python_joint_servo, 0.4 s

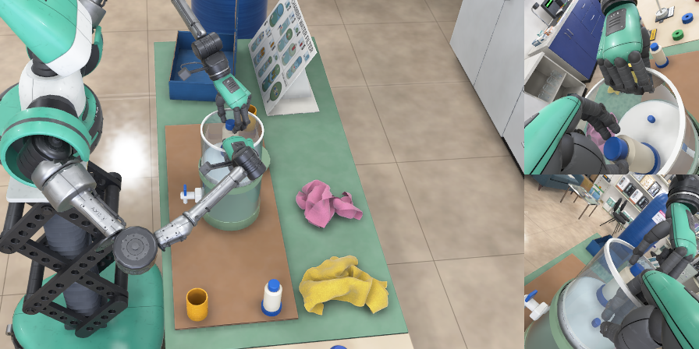R joints 59 45 -51 96 111 -74 -60, 450 -72 281, -1 28 -96, -15 95 28, 0, tips 15 40 123, 20 53 124, 3 49 124, -12 51 121, -27 62 109. L joints 143 32 -140 115 112 -25 17, 457 45 321, 0 1 -100, -68 74 1, 34, tips 15 -22 124, 24 -71 125, 6 -71 125, -10 -40 63, -22 -40 58. Torso joints 319. Base. Camera 347 -1291 1536, 11 68 -72, 99 -10 5
right.servo_j([1.024, 0.786, -0.898, 1.683, 1.944, -1.287, -1.046])
right.gripper.move(0.000)
right.move_thumb(0.015, 0.040, 0.123)
right.move_index(0.020, 0.053, 0.124)
right.move_middle(0.003, 0.049, 0.124)
right.move_ring(-0.012, 0.051, 0.121)
right.move_little(-0.027, 0.062, 0.109)
left.servo_j([2.491, 0.556, -2.442, 2.007, 1.957, -0.434, 0.295])
left.gripper.move(0.034)
left.move_thumb(0.015, -0.022, 0.124)
left.move_index(0.024, -0.071, 0.125)
left.move_middle(0.006, -0.071, 0.125)
left.move_ring(-0.010, -0.040, 0.063)
left.move_little(-0.022, -0.040, 0.058)
torso.move(0.319)
base.move(0.000, 0.000, 0.000)

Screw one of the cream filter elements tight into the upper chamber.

right.servo_j([1.020, 0.787, -0.895, 1.683, 1.947, -1.282, -1.052])
right.move_thumb(0.017, 0.073, 0.106)
right.move_index(0.019, 0.032, 0.112)
right.move_middle(0.004, 0.041, 0.119)
right.move_ring(-0.011, 0.045, 0.118)
right.move_little(-0.027, 0.062, 0.108)
left.servo_j([2.662, 0.294, -2.532, 2.091, 1.550, -0.528, 1.396])
left.gripper.move(0.033)
left.move_thumb(0.016, -0.022, 0.124)
left.move_ring(-0.010, -0.041, 0.066)
left.move_little(-0.021, -0.039, 0.059)
